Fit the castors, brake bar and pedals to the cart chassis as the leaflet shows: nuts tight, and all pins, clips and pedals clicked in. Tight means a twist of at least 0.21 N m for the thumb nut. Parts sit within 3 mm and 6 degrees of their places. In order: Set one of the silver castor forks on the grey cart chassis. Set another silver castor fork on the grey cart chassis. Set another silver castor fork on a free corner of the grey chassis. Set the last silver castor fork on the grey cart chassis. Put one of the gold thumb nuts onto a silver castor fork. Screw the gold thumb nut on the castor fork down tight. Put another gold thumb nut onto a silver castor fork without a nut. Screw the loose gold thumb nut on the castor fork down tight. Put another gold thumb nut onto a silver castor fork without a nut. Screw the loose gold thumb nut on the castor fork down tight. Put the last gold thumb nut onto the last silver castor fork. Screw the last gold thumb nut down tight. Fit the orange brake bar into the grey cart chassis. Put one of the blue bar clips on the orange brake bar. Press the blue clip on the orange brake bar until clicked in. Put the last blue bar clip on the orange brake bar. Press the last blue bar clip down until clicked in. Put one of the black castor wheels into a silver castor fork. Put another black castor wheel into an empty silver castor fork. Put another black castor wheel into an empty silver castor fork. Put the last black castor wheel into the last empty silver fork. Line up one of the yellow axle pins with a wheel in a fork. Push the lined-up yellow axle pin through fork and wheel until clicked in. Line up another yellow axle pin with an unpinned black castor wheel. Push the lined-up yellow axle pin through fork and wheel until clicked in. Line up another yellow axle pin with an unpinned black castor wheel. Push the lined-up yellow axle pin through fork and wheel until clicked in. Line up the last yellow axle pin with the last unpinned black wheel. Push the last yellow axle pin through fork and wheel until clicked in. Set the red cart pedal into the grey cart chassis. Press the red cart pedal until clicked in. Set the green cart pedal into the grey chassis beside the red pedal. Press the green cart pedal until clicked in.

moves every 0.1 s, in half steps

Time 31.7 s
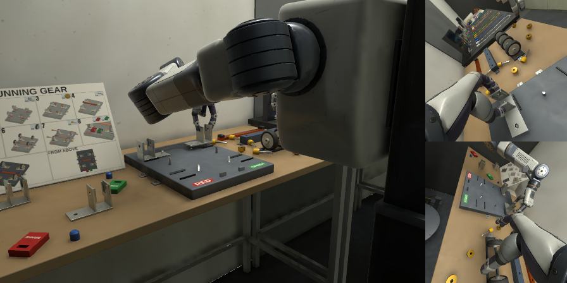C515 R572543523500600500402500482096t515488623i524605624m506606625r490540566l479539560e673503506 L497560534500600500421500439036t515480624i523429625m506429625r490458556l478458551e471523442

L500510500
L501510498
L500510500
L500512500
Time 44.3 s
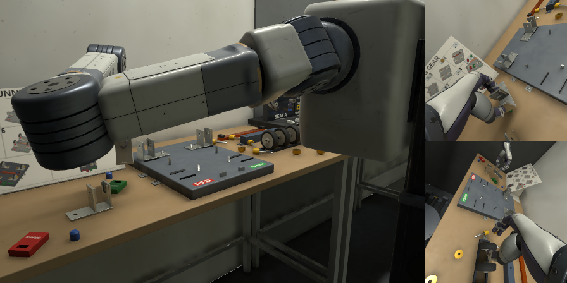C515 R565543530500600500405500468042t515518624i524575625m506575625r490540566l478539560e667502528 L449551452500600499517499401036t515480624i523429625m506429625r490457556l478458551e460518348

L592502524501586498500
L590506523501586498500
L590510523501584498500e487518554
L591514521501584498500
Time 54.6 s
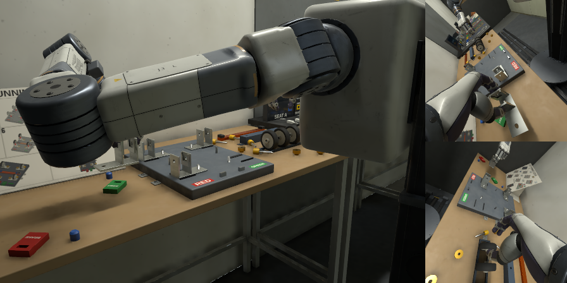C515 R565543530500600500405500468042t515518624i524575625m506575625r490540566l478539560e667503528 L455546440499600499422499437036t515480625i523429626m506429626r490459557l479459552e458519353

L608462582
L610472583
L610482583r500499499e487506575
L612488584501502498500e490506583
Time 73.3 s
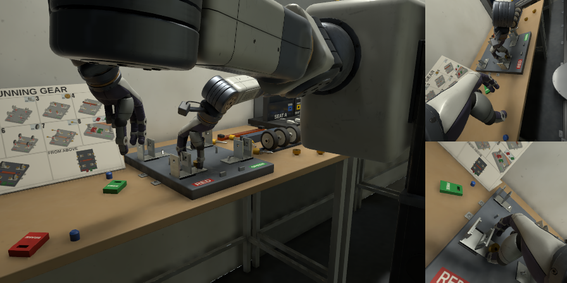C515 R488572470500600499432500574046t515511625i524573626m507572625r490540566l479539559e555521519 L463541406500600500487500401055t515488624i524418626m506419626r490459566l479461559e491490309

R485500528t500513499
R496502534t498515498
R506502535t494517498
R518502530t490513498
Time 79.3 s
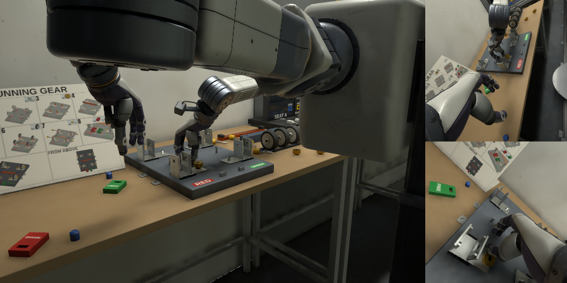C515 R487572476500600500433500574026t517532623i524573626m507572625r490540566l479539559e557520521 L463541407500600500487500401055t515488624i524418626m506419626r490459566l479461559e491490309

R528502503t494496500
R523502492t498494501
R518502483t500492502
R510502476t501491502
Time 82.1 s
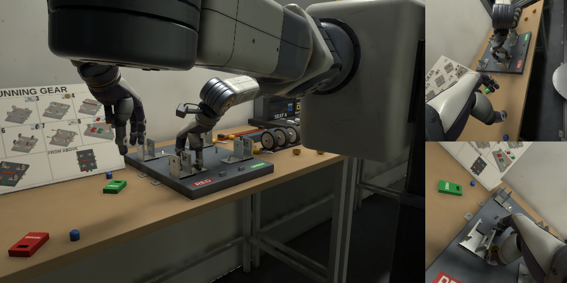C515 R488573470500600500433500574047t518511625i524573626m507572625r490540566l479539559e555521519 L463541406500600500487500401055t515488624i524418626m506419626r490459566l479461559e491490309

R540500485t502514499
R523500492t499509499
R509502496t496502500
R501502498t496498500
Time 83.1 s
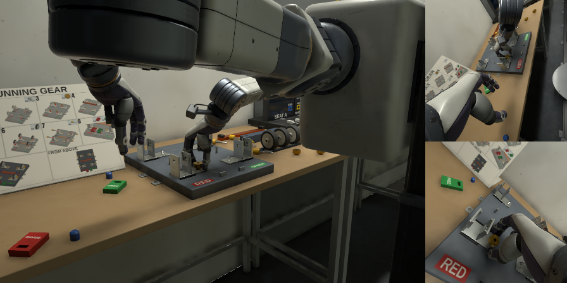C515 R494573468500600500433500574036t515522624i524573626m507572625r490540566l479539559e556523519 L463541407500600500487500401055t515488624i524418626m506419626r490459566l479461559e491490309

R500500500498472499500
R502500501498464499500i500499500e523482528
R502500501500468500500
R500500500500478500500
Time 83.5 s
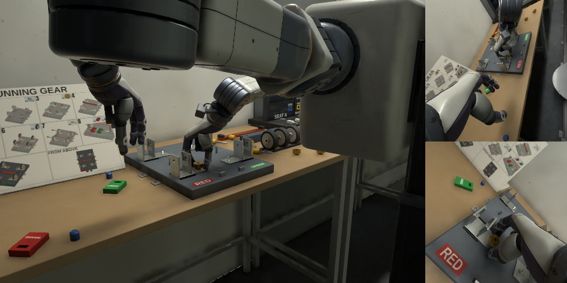C515 R494573468500600500420500559034t515523624i524572625m507571625r490540566l479539559e559520523 L463541407500600500487500401055t515488624i524418626m506419626r490459566l479461559e491490309

R500500500500488500500
R500500500500494500500
hold
hold
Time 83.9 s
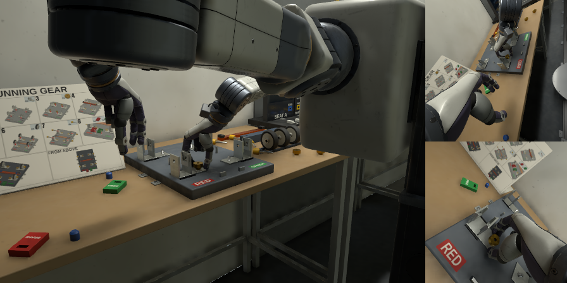C515 R494573468500600500416500554034t515523624i524572625m507571625r490540566l479539559e561520525 L463541407500600500487500401055t515488624i524418626m506419626r490459566l479461559e491490309

hold
Rt500505500i500495500m500495500
R499500502
Ri500494500m500495500
Rt500504500i500494500m500495500
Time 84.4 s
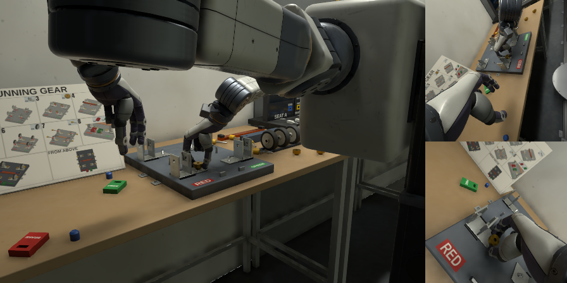C515 R494573468500600500416500554025t515527624i524567626m506567625r490540566l479539559e561520525 L463541407500600500487500401055t515488624i524418626m506419626r490459566l479461559e491490309

Rt500504500i500494500m500495500
Rt500499500i500500499m500495500
Rt500507498i499495498m500497498
Rt502520494i498489497m499492496r500500497l500501498
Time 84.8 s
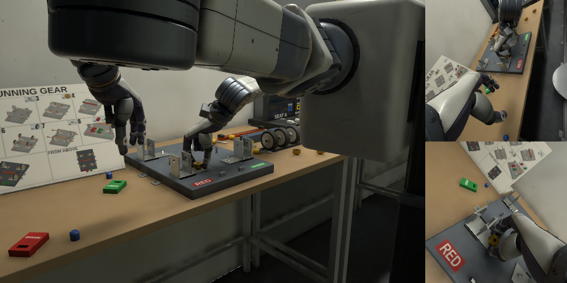C515 R494573468500600500416500554023t515527625i524565625m507564626r490540566l479539559e561520525 L463541407500600500487500401055t515488624i524418626m506419626r490459566l479461559e491490309

Rt503530488i498484495m499487493l501500497
Rt502524492i498487496m499490496r500500497l501500497
Ri498486496m500490496r500500497l501501498
Rr500500497l500500498
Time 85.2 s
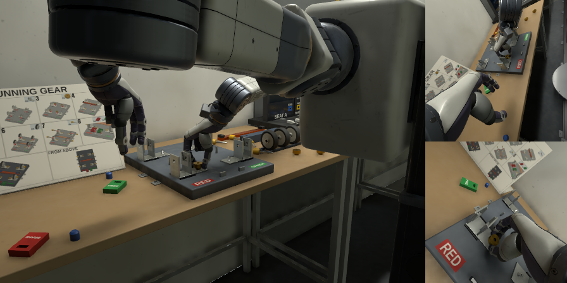C515 R494573468500600500416500554019t515529624i524565626m506563625r490540563l479539556e561520525 L463541407500600500487500401055t515488624i524418626m506419626r490459566l479461559e491490309

Rt503523492r500500497l500500498
Rr500500497l500500498
hold
Rr500501497l500501498
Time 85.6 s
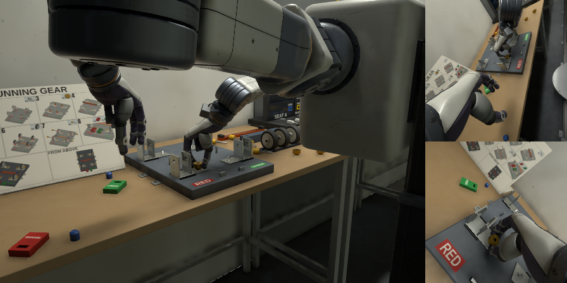C515 R494573468500600500416500555019t515529624i524564626m506563625r490540559l479540553e561520525 L463541407500600500487500401055t515488624i524418626m506419626r490459566l479461559e491490309

R500500500500506500500
R500500500500518500500
R498500499500528500500r499501499l500501499
R498500499500532500500
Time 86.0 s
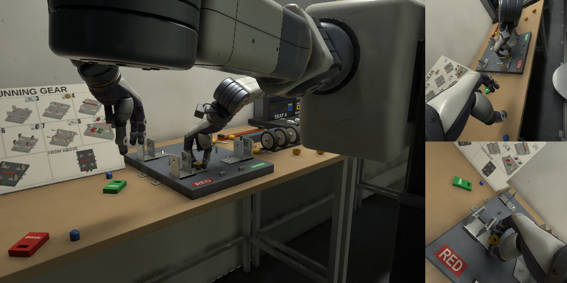C515 R494573468500600500424500565019t514529624i524564626m506563625r490541557l479541552e559521523 L463541407500600500487500401055t515488624i524418626m506419626r490459566l479461559e491490309

R500500500500532500500
R500500500500532500500t506527490i497485495m499489495r500501499l500501499e479510475
R500500500500532500500t505524492i498487495m499490496
R500500500500534500500r500502499e478500477
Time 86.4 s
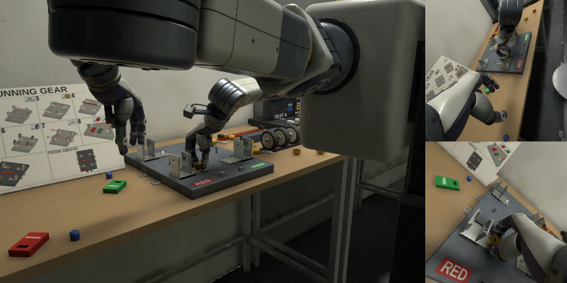C515 R494573468500600500439500580019t514529624i524564626m506562625r490542556l478542551e555523519 L463541407500600500487500401055t515488624i524418626m506419626r490459566l479461559e491490309

R500500500500534500500t505524492e475486478
R498500499500532500500t506524492m500491497e473474479
R498500499501532498500t507527490i497485495m500490496e473470479
R500500500501534498500t508530488i496484495m500488495
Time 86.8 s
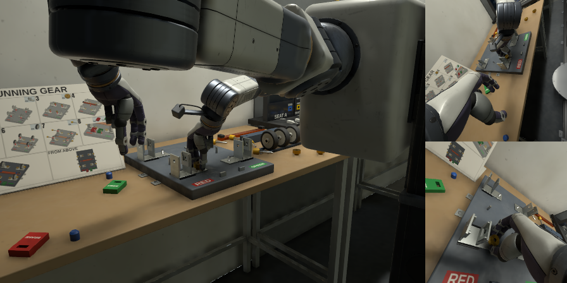C515 R494573468500600500459500591018t512529624i525563625m506562625r490543556l478542550e551520515 L463541407500600500487500401055t515488624i524418626m506419626r490459566l479461559e491490309

R499500502500534500500t509533486i496482494m500486494e482496479
R499500502500532500500t510533486
R499500502500532500500i497482493
R500500500500534500500t511533486e484500478
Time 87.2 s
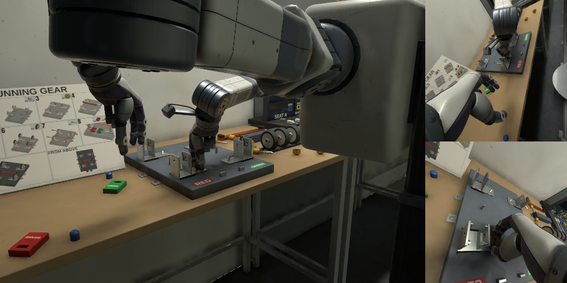C515 R494573468500600500479500598018t511529624i525563625m507562625r490543556l478542550e548520511 L463541407500600500487500401055t515488624i524418626m506419626r490459566l479461559e491490309

R499500502500534500500e483482482
R497500501500534500500t513533486e482468483
R499500502500526500500
R499500502498516499500e491486491
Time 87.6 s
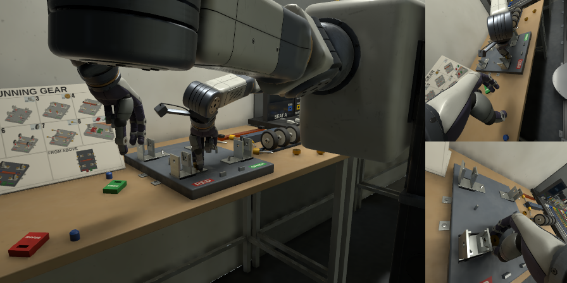C515 R494573468500600500498500600017t510530624i525562625m507562625r490543556l478542550e544516507 L463541406500600500487500401055t515488624i524418626m506419626r490459566l479461559e491490309

Rt515533485m498486493
hold
hold
Rt509518495i498491497m500493497
Rt500499500i500499500m501500500
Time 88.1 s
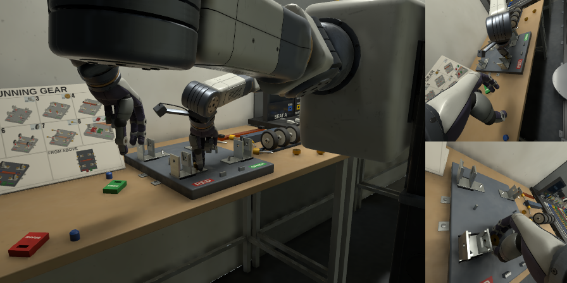C515 R494573468500600500500500600017t510530624i525563625m505562624r490543556l478542550e544515507 L463541406500600500487500401055t515488624i524418626m506419626r490459566l479461559e491490309

Rt500498500i500502500m501503500
Rt500496500i500504500m501504500
R500500500500500500500t502493500i500509500m501509500r500499502l500499501
Rt505494500i499507500m500508501r500496504l501498505
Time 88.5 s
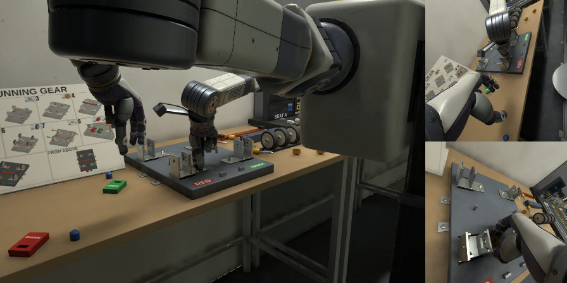C515 R494573468500600500500500600027t510524624i525567625m507566625r490543556l478542551e544515507 L463541407500600500487500401055t515488624i524418626m506419626r490459566l479461559e491490309

Rm500505501r500499505l500498504
Rt503500500r500499503l501498504
Ri499500500r500501504l500499504
Rl501500504
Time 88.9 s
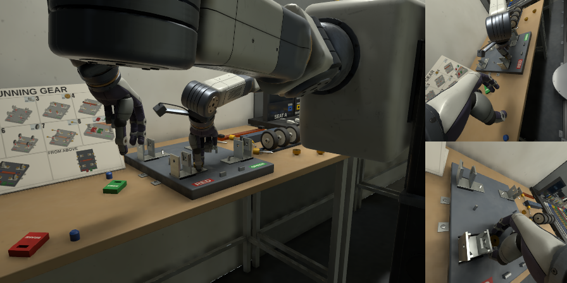C515 R494573468500600500500500600035t514521624i524571625m507572626r490541561l478539556e544515507 L463541407500600500487500401055t515488624i524418626m506419626r490459566l479461559e491490309

Rr500501503
Rr500500502
R498500499500494500500l500500501
R498500499500482500500r500499501
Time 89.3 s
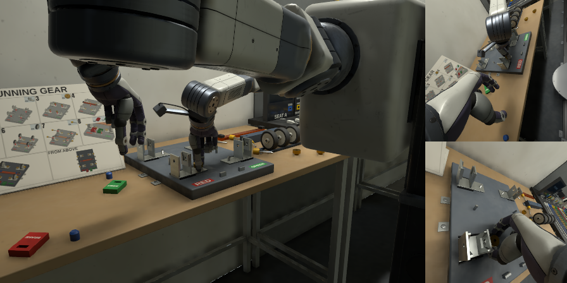C515 R494573468500600500499500600035t514522624i524571625m507572626r490541565l479539559e544515507 L463541407500600500487500401055t515488624i524418626m506419626r490459566l479461559e491490309

R498500499500464500500t501501501r500499501
R500500500500446500500e520490531
R500498500500430500500r500499501
R502500501500420500500
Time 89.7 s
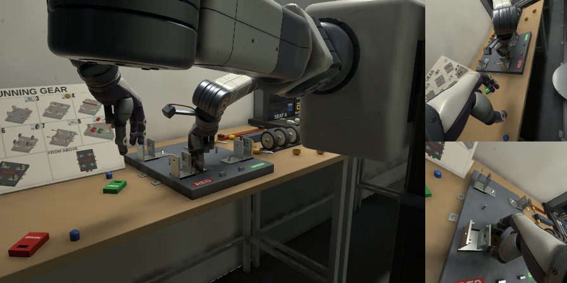C515 R493573468500600500467500594034t515522625i524571625m507572626r490540566l479539559e547513512 L463541407500600500487500401055t515488624i524418626m506419626r490459566l479461559e491490309

R502500501500416500500
R502500501499420502500
R500498500499436502500
R500498500499456502500
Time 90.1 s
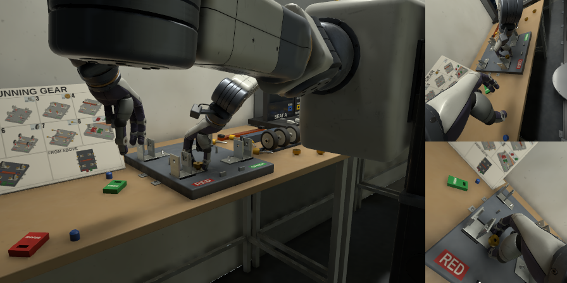C515 R494573468500600500424500565034t515523625i524571625m507572626r490540566l479539559e555509522 L463541407500600500487500401055t515488624i524418626m506419626r490459566l479461559e491490309

R500500500500474500500
R500502500500486500500
R500500500500492500500
hold
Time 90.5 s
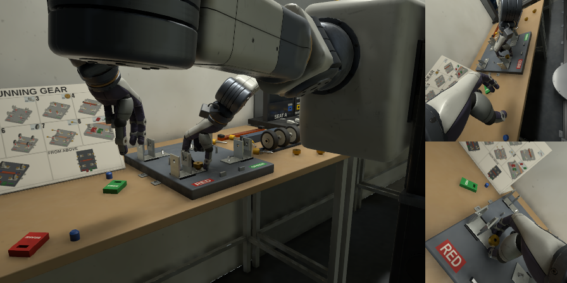C515 R494573468500600500416500554034t515523625i524571625m507572626r490540566l479539559e558508524 L463541407500600500487500401055t515488624i524418626m506419626r490459566l479461559e491490309

R500500500
hold
hold
Rt500506500i500495500m500494500
hold
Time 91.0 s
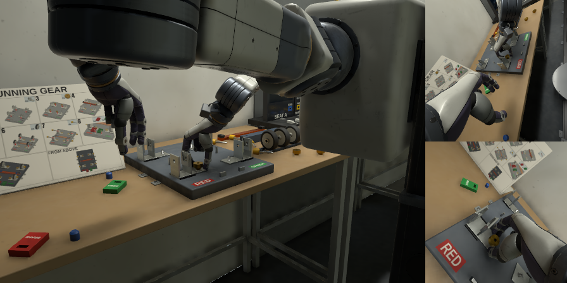C515 R494573468500600500416500554028t515525625i524569625m507569626r490540566l479539559e558508525 L463541407500600500487500401055t515488624i524418626m506419626r490459566l479461559e491490309

Rt500506500i500495500m500494500
Rt500506500i500495500m500494500
Rt500501500i500495500m500494500
Rt500507498i500497499m499497498
Rt502520493i499492497m499492495r500501498l500500498
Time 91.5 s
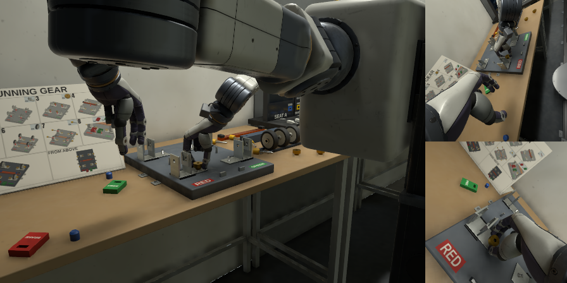C515 R494573468500600500416500554021t515528625i524565625m506564626r490540566l479539559e558508525 L463541407500600500487500401055t515488624i524418626m506419626r490459566l479461559e491490309

Rt503533487i498487495m499487493r500500497
R500500500t504535485i497485494m499485493r500500497l501500497
Ri497484494m499484493r500500497
Rr500500497l501501498
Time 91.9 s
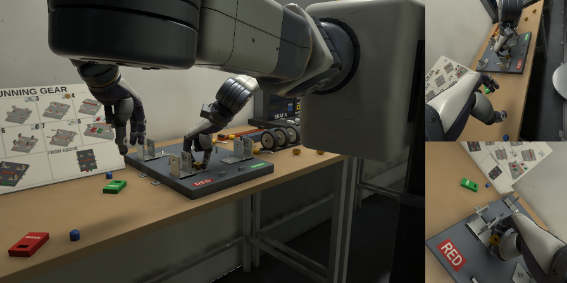C515 R494573468500600500416500554018t514530624i523564625m505563625r490540562l479539556e558508524 L463541407500600500487500401055t515488624i524418626m506419626r490459566l479461559e491490309

Rr500500497l501501498
Rr500500497l500500498
Rl500500498
R499500502500508500500r500501497l500500498
R499500502500520500500
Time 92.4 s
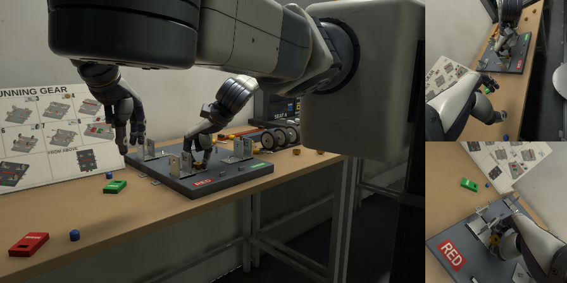C515 R494573468500600500416500555018t514530624i523564625m505563625r490540559l479540553e558508524 L463541407500600500487500401055t515488624i524418626m506419626r490459566l479461559e491490309

R499500502500528500500l500501498
R499500502500532500500
R501500503500534500500r499501499
R501500503500536500500
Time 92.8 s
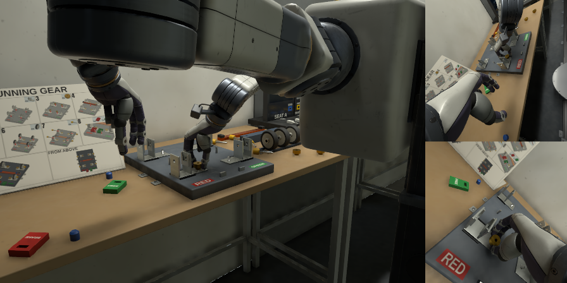C515 R493573468500600499429500570018t511530624i524564625m505564625r490541557l478541551e554511521 L463541406500600500487500401055t515488624i524418626m506419626r490459566l479461559e491490309

R501500503501530498500t510533486l500501499
R499498502500522500500r500501499
R499498502500516500500
R499500502500512500500
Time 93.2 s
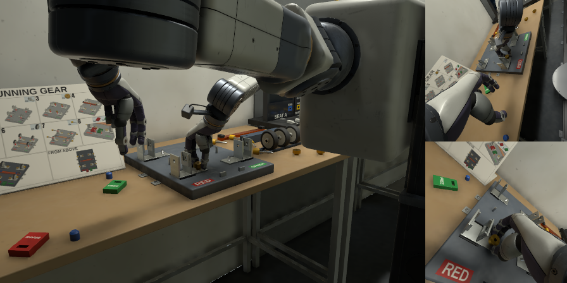C515 R494573468500600500441500581017t510531624i524564625m505562625r490542556l478542551e552513518 L463541407500600500487500401055t515488624i524418626m506419626r490459566l479461559e491490309

R499500502500512500500t512533486i497484495m500486494
R499500502500512500500
R499500502500516500500
R498500499500524500500e486502484
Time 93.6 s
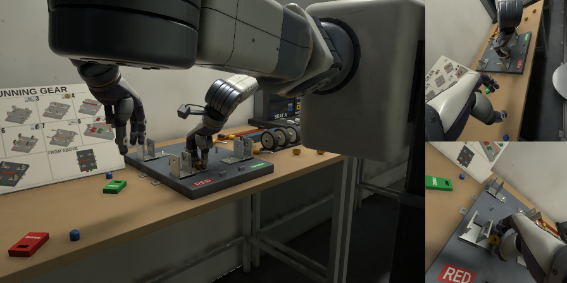C515 R494573468500600500447500585017t510531624i524564625m505561625r490542556l478542551e551514517 L463541407500600500487500401055t515488624i524418626m506419626r490459566l479461559e491490309

R498500499500526500500t514533485i497483494m500487494r500501500
R498500499500522500500
R498500499500516500500e489494487
R497500501500514500500t516533485
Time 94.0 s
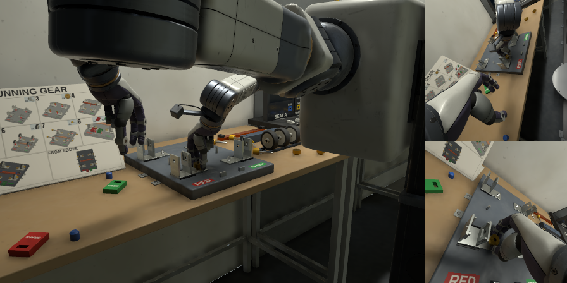C515 R494573468500600500460500592017t509531624i524564625m505562625r490543556l478542551e549514514 L463541407500600500487500401055t515488624i524418626m506419626r490459566l479461559e491490309

R497500501500512500500
R497500501500512500500
R497500501498512499500t517534485i497483493
R497500501498512499500
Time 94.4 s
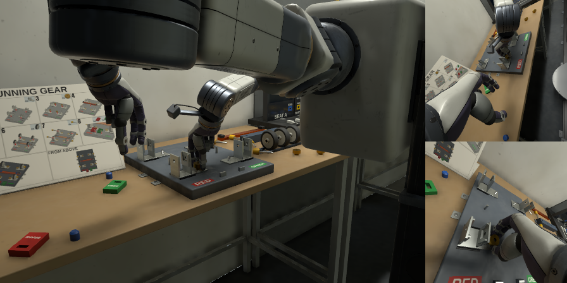C515 R494573468500600500466500594017t509531624i524563625m505562625r490543556l478542551e548514513 L463541407500600500487500401055t515488624i524418626m506419626r490459566l479461559e491490309

R498500499500512500500
R498500499500514500500t519534484
R497500501500514500500
R497500501500514500500
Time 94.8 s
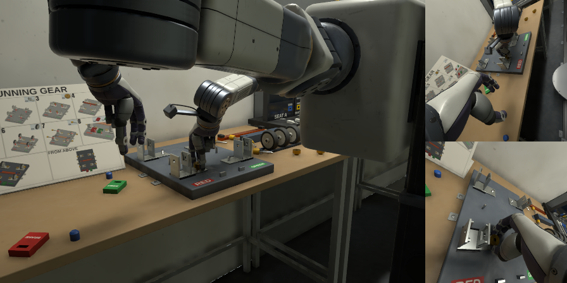C515 R494573468500600500474500596017t510531624i524564625m505561625r490543556l478542551e547515511 L463541407500600500487500401055t515488624i524418626m506419626r490459566l479461559e491490309

R497500501500512500500
R497500501500512500500
R496498500499512502500t519534484i496480492m500490495
R491498500499514502500m501494497
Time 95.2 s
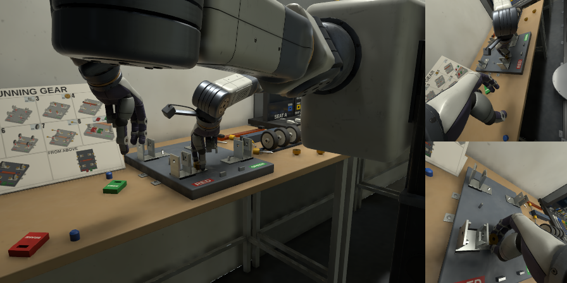C515 R495573468500600500481500598014t512532624i523565625m505556623r490543556l478542551e546516510 L464541407500600500487500401055t515488624i524418626m506419626r490459566l479461559e491490309

R489498499500512500500
R489498499500512500500i499480493m500495498e493494492
R489498499499516502500
R488498501499526502500e490496485
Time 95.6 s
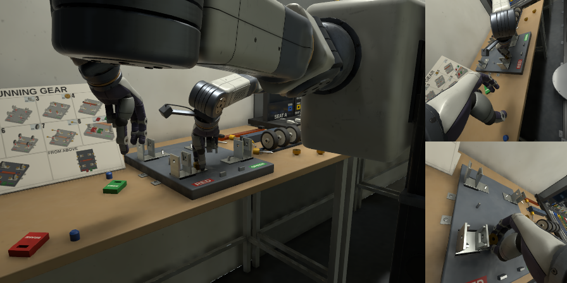C515 R495573468501600500489500599014t512532624i524565625m505557623r490543556l478542551e545517509 L464540407500600500487500401055t515488624i524418626m506419626r490459566l479461559e491490309

R488500501499526502500i497479492e488494484
hold
Rt519533484i496478491m500497499
hold
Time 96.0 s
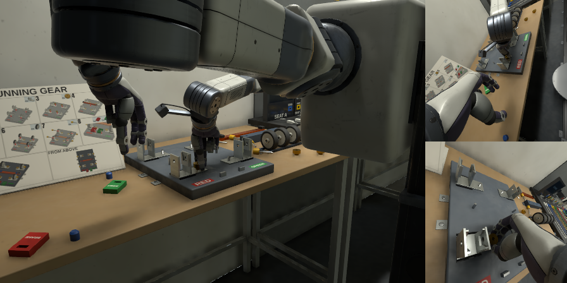C515 R495573468501600500499500600013t511532623i524565625m505556623r490543556l478542551e544516507 L464541407500600500487500401055t515488624i524418626m506419626r490459566l479461559e491490309

hold
R497502501500500500500
hold
hold
Rt516530486i498479492m500495497
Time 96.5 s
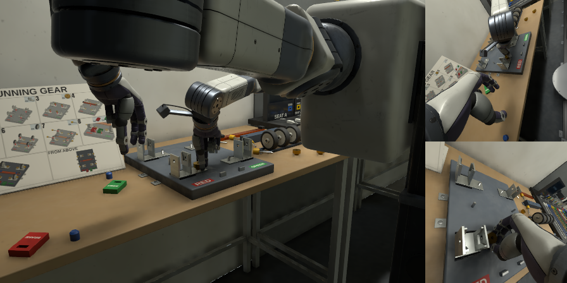C515 R496574468501600500499500600010t514534623i523565625m505553622r490543556l478542551e544516507 L464541406500600500487500401055t515488624i524418626m506419626r490459566l479461559e491490309

hold
R487500502t512521492i498485495m500498499
R483498502499502502500t504506498i499495499m500502501
R480498503t500499500i500501500m500505502
